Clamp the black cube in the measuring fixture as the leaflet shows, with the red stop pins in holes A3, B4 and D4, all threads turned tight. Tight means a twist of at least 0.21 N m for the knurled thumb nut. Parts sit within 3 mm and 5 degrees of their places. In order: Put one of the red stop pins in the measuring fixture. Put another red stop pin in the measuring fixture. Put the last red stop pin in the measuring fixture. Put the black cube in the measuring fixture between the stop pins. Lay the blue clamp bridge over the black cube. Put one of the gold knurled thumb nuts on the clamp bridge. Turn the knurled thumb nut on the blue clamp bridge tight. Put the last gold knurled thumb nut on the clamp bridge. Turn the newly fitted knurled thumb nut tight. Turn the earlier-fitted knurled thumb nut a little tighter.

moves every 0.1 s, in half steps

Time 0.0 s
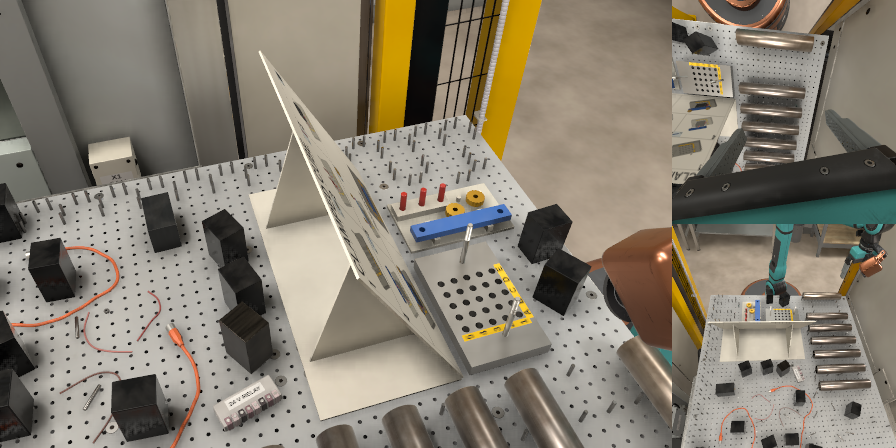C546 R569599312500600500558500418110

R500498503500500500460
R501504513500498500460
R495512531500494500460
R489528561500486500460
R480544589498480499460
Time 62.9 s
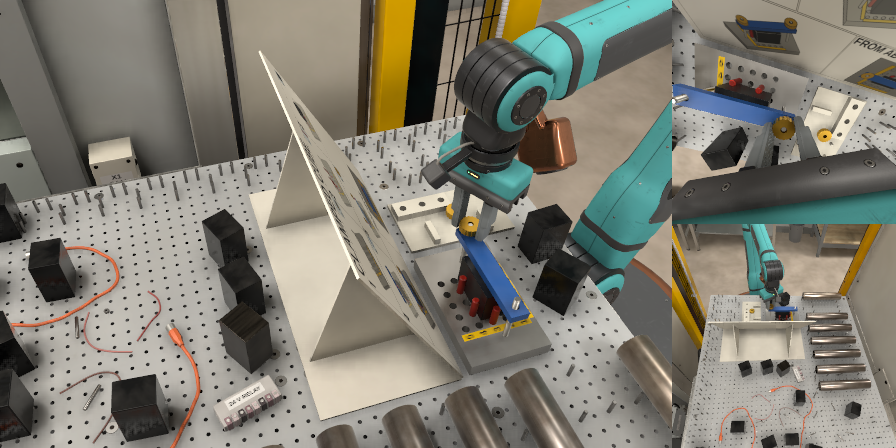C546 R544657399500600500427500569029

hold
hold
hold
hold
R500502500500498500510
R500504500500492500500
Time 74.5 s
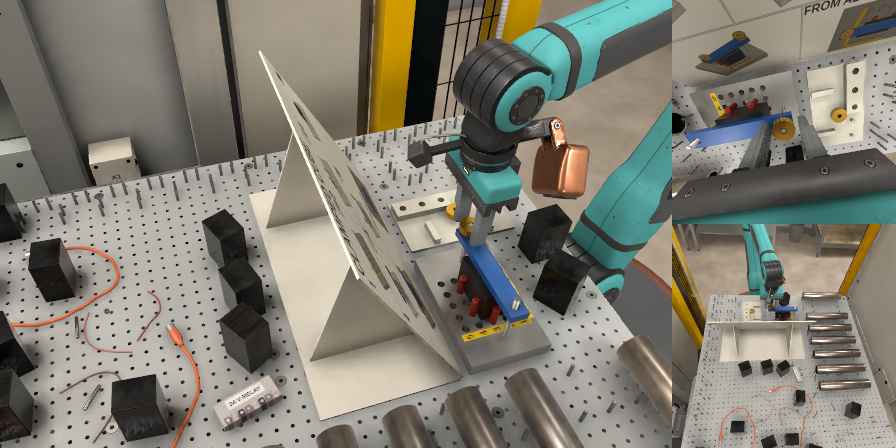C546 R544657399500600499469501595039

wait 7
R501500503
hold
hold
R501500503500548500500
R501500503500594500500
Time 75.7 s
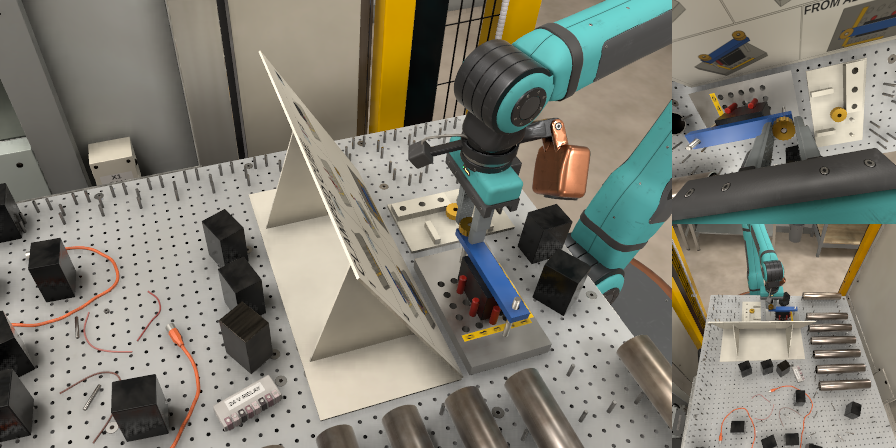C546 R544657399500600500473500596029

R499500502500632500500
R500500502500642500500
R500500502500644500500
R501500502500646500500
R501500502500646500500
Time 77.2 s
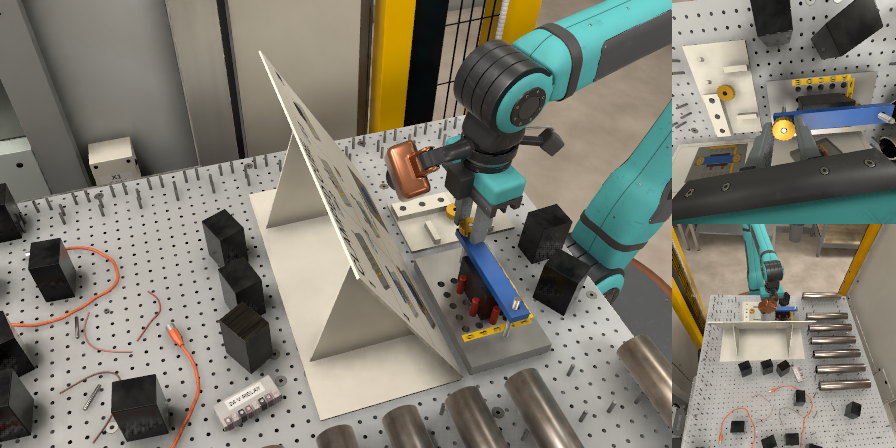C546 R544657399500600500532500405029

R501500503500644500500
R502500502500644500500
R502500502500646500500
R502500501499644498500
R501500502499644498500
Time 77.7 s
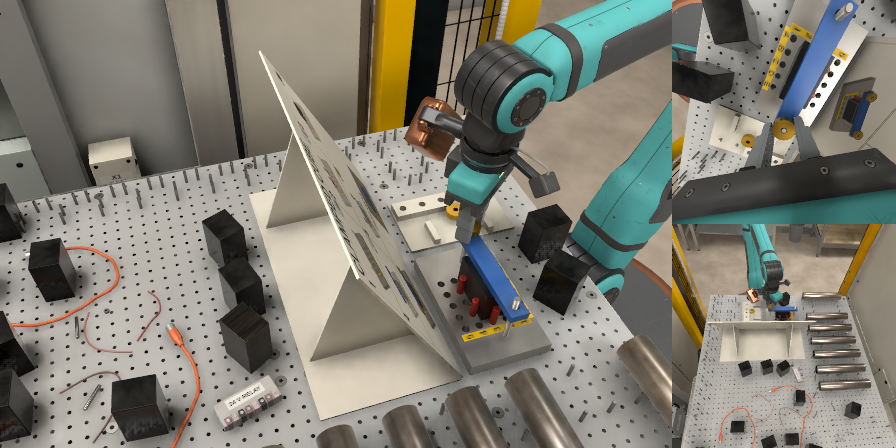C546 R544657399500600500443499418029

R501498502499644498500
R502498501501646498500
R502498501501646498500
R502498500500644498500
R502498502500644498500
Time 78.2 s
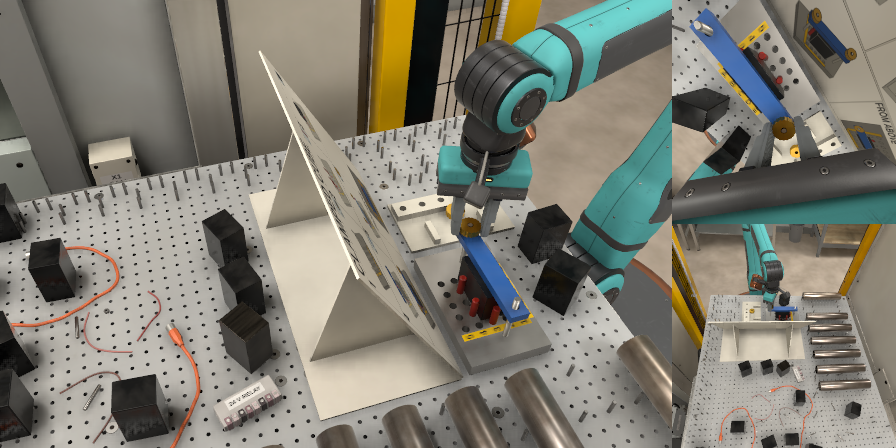C546 R544657399500600500400500509029

R500498502500636498500
R501498502499598498500
R501498502499554498500
hold
hold
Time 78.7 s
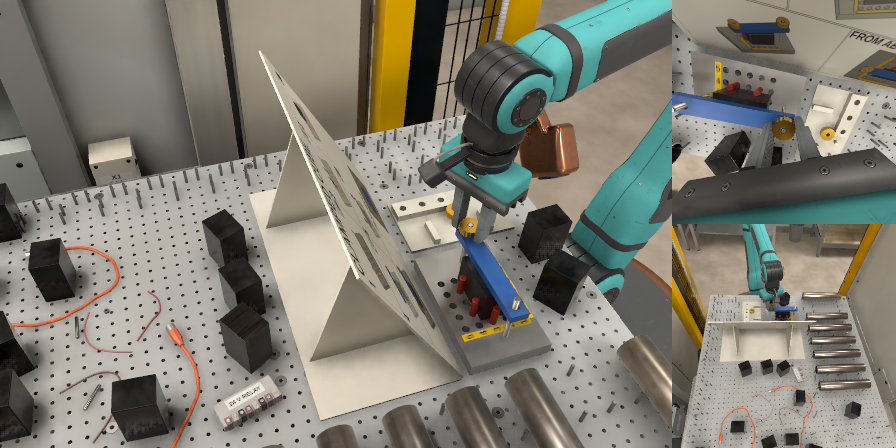C546 R544657399500600500433500574029

hold
hold
R501498501500452500510
R501498501500406500500
R501498501500368500500
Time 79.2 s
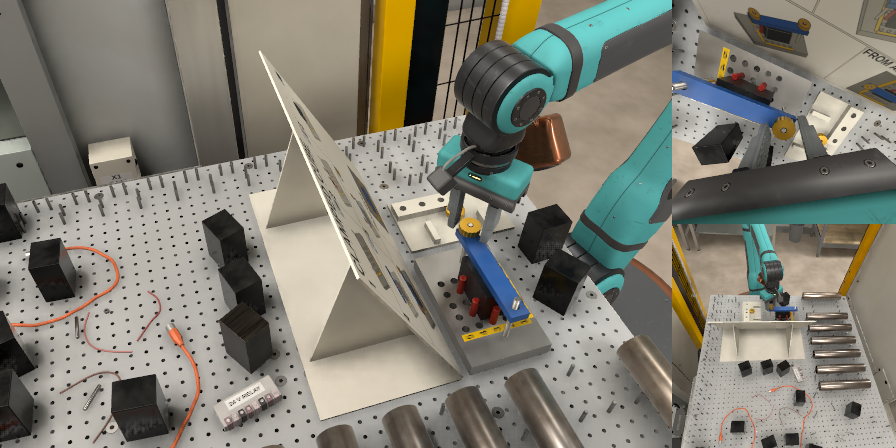C546 R544657399500600500414500551039

R500498500500358500500
R500498500500356500500
R500498500500354500500
R502498500500354500500
R502498500500356502500
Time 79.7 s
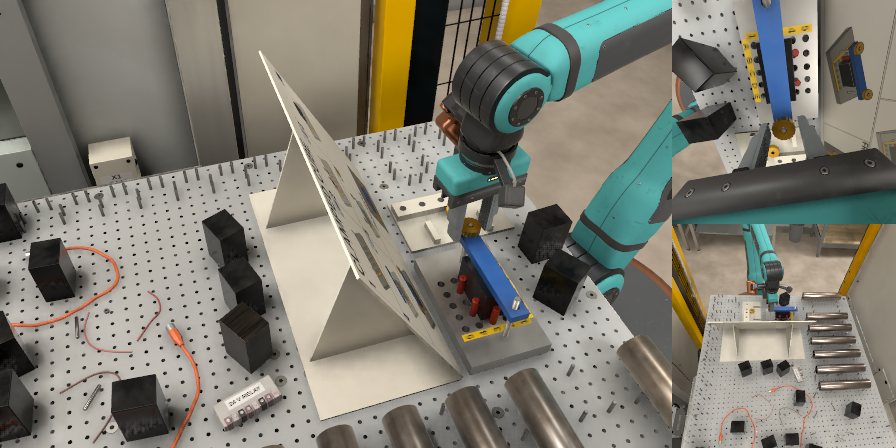C546 R544657399501600500413500451039

R502498501499356502500
R502500501499356502500
R501500501499356501500
R501500502498356501500
R501498502501356502500
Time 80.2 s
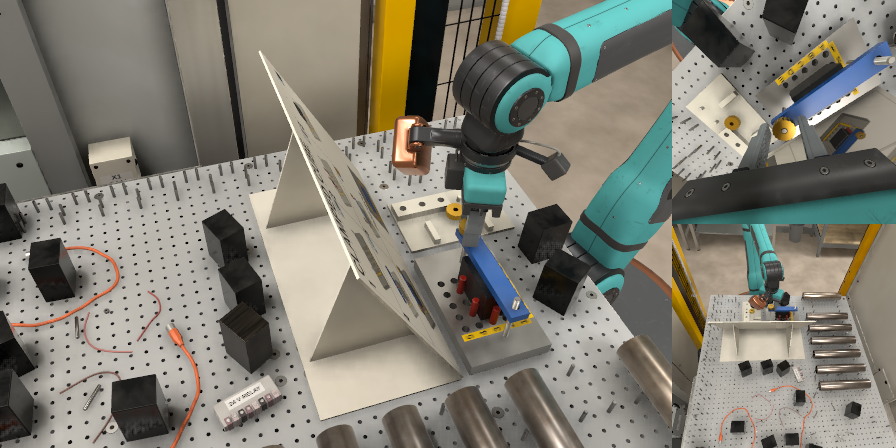C546 R544658399500600499498499400039

R500498502500356502500
R500498500500356502500
R502498501498356499500
R502498501500354500500
R502498501500354500500
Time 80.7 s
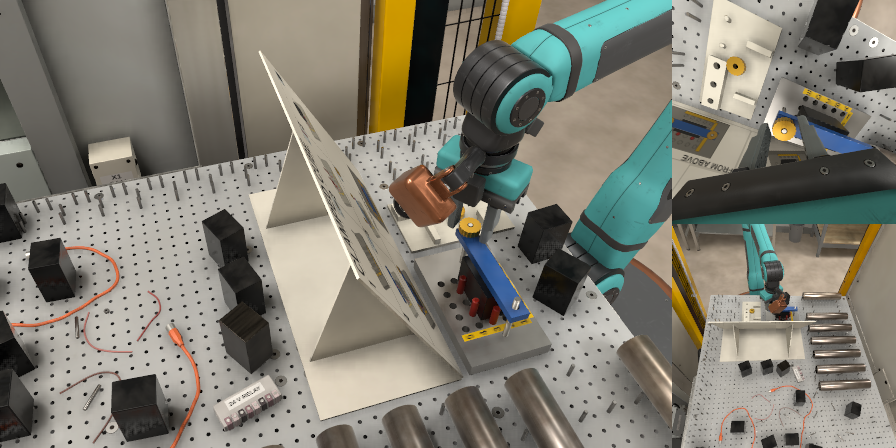C546 R544657399500600500586500449039

R501498502498356501500
R500498500498356501500
R500498500500356500500
R500498500500356500500
R502500500500356500500
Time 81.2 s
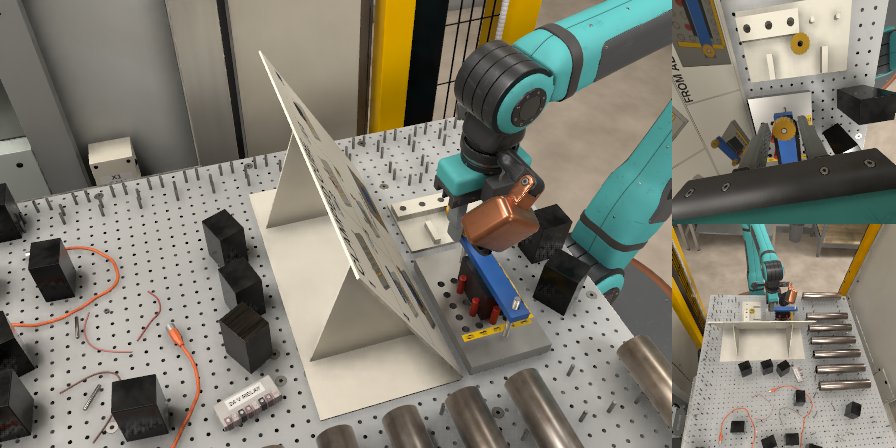C546 R544657399500600500588500548039

R502500501500356500500
R502498501500356500500
R501498501500356500500
R500498500500356500500
R500500500500362500500
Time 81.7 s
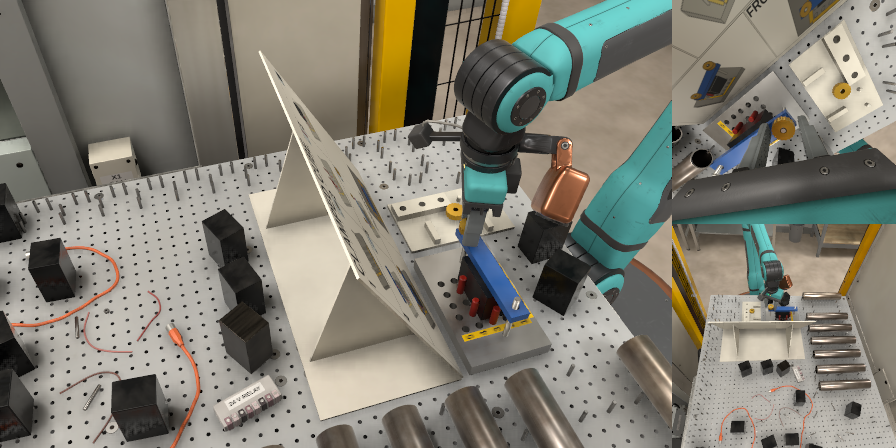C546 R544657399500600499513501599039

R500498500500402500500
R500498502502446500500
hold
R502498501500496500461
hold
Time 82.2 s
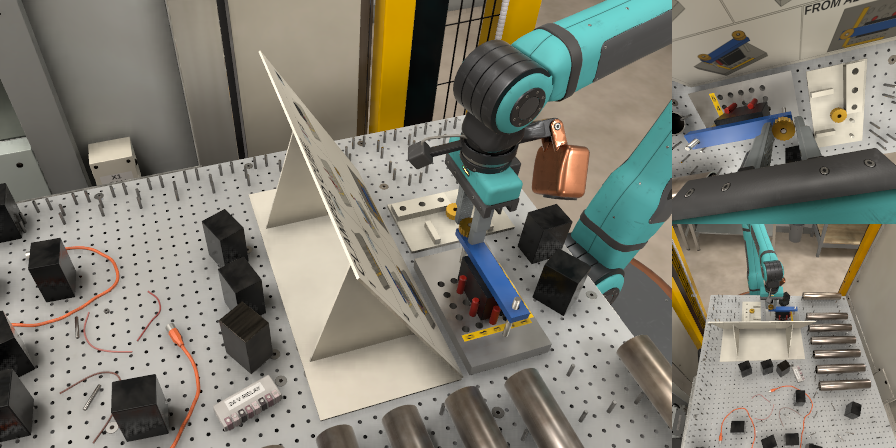C546 R544657399500600500469500595029

hold
hold
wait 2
R501498503500548500500
R501498503500594500500
R501498502500632500500
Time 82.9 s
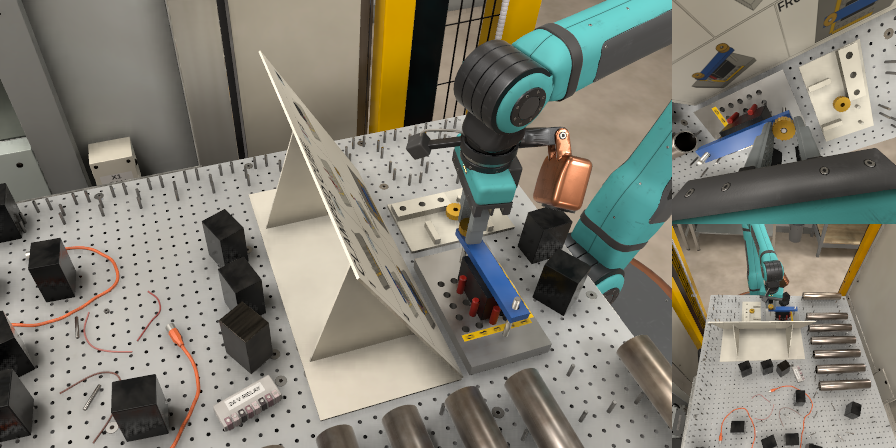C546 R544657399500600499499501600029

R500498502500642500500
R500498502500644498500
R501498502499646498500
R501498502500646500500
R501498502500646500500
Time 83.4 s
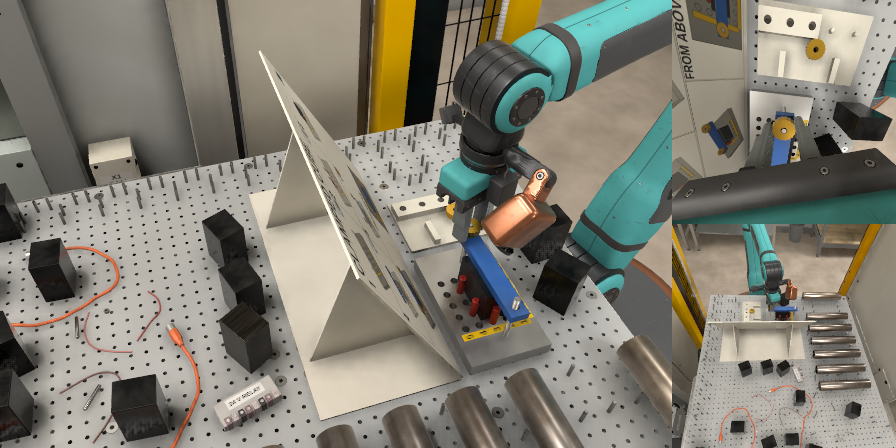C546 R544657399500600499586500552029

R500498503500646500500
R501498503500646500500
R502498502500646498500
R502498502502644498500
R500498502502644498500
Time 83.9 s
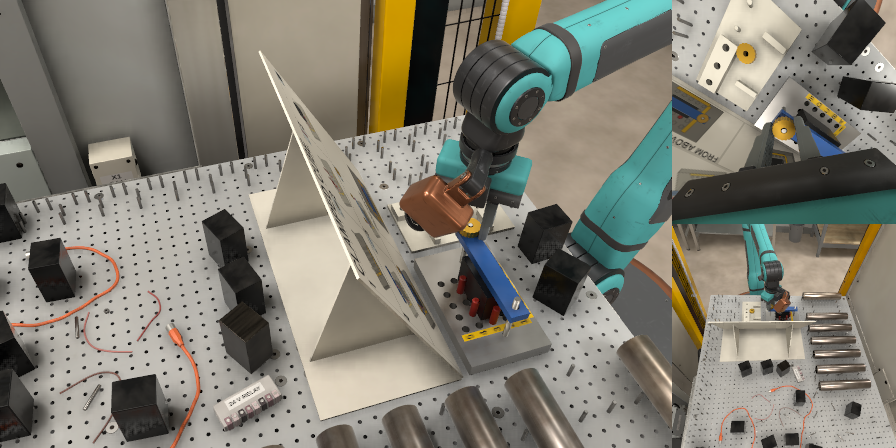C546 R544658399500600499587499452029

R501498502502644499500
R501498502500646500500
R501498501500646500500
R502498501500646500500
R501498503501644498500
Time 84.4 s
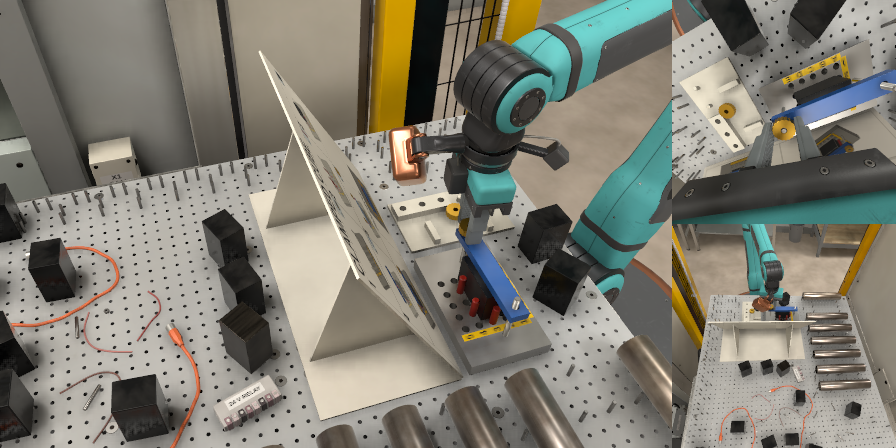C546 R544658399500600499501499400029

R502498502500644498500
R502498502500644498500
R501498502502644499500
R501498502502644499500
R501498502502644499500
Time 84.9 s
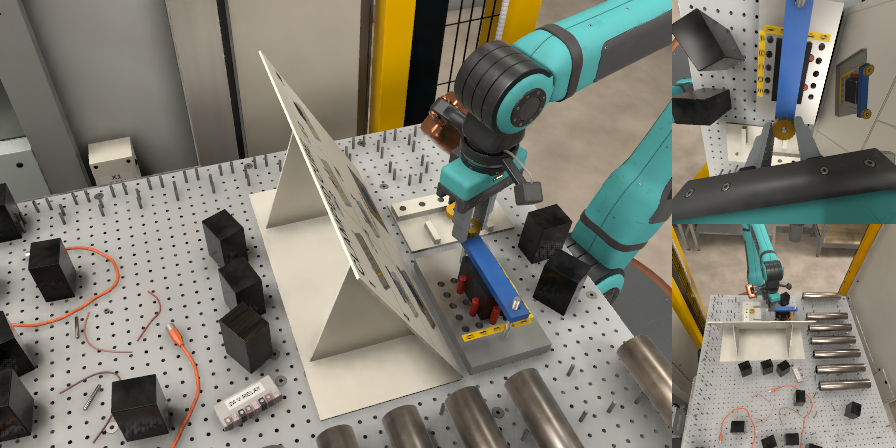C546 R544658399500600499414499448029

R502498501501644498500
R502496501501646498500
R501496502500646498500
R502496502500646498500
R500496502500636498500
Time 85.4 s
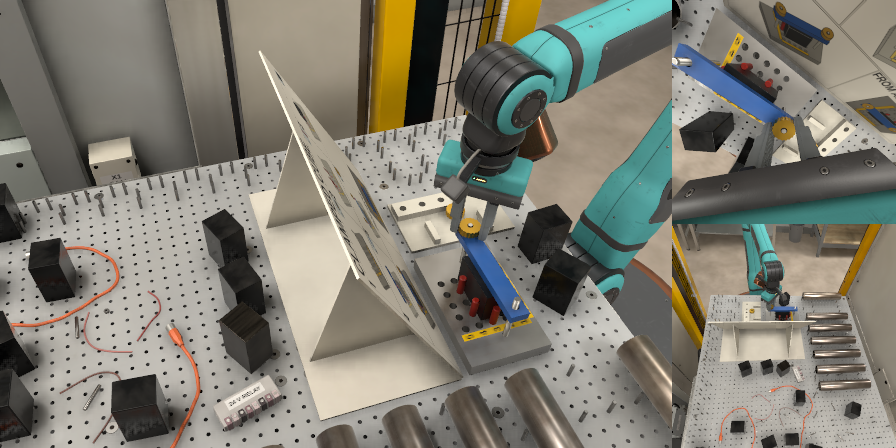C546 R544658399499600500408499539029

R501496502499598498500
hold
R501496501499518499500
hold
hold
hold
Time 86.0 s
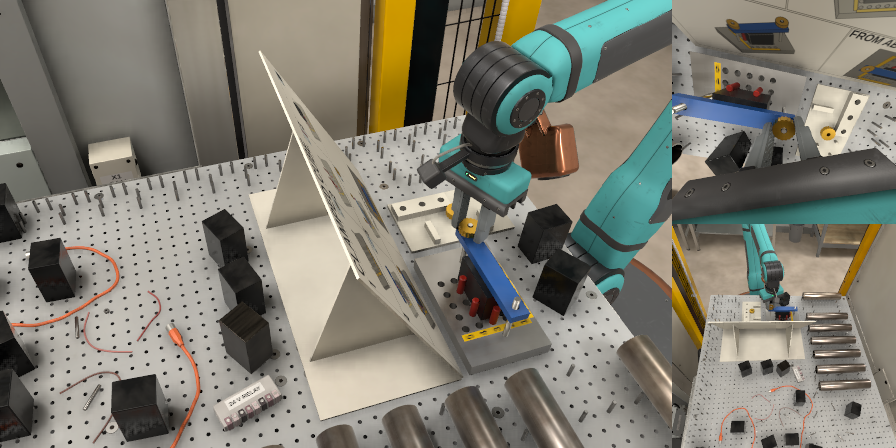C546 R544658399500600500433500574029

R501496501500500500511
hold
hold
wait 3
R501480501500498500500
R501462501500494500500
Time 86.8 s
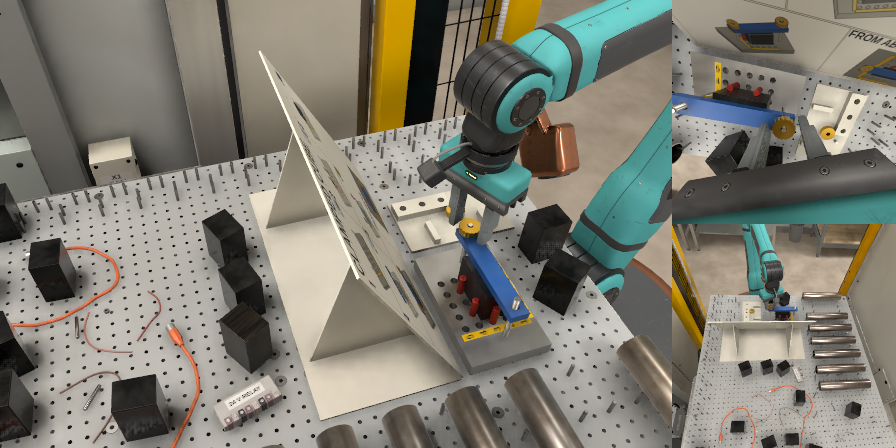C546 R544657399500600500433500574040

R500446503500482500500
R500444508500468500500
R502456524500456500500
R503472541500452500500
R505486556500450500500
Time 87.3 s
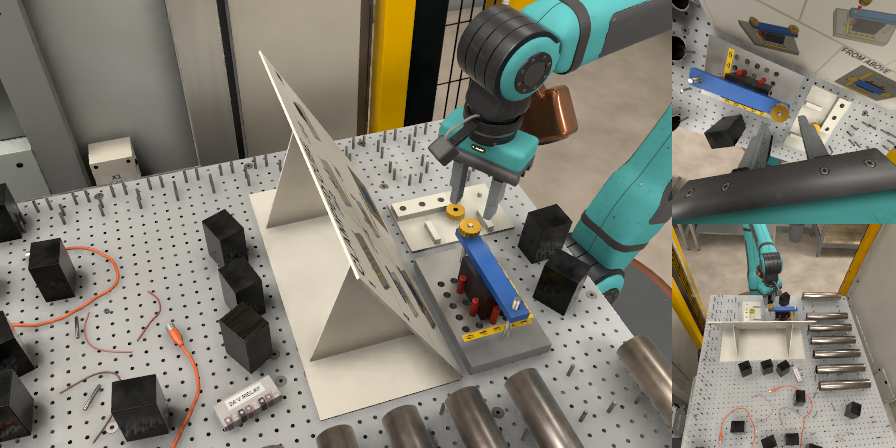C546 R544647402500600500418500558040

R505494563500452500500
R505498567500452500500
R505500567501452502500
R504502566501450502500
R504506562501450502500
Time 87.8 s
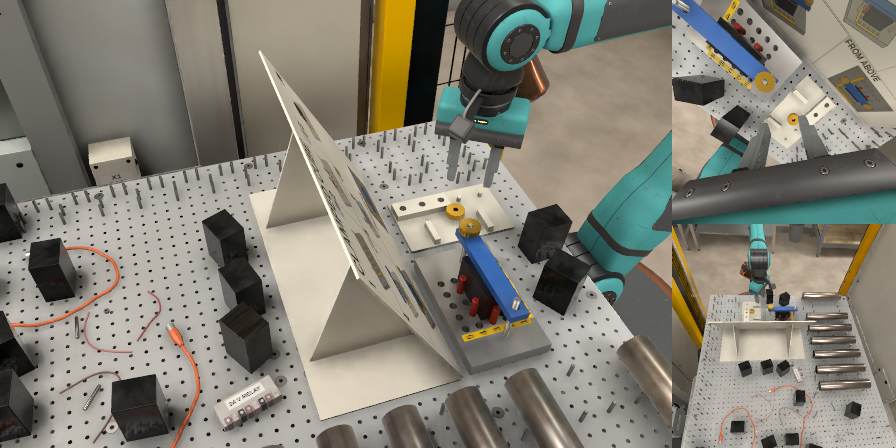C546 R545647415500600499403500526040

R504512557500450502500
R502520548502452500500
R502528540502452500500
R501536532502452500500
R501546522502450502500
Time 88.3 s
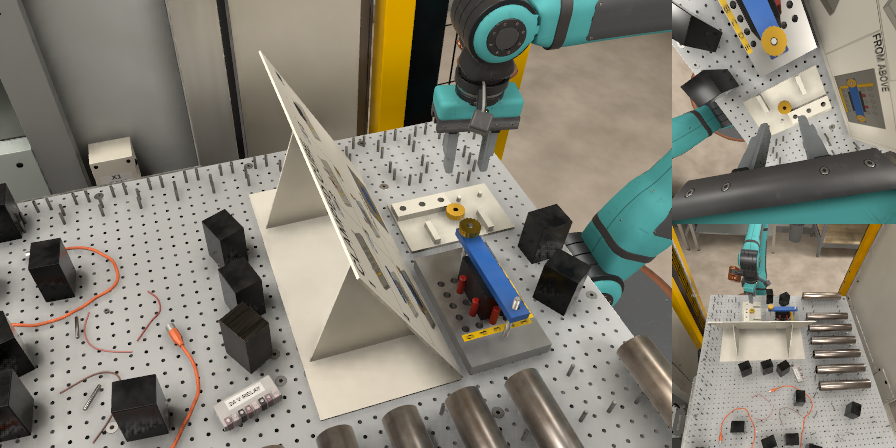C546 R545652425501600499401501490040

R502552514502450502500
R503560507500450500500
R501562502500452500500
R500564500500452500500
R500562500499454502500
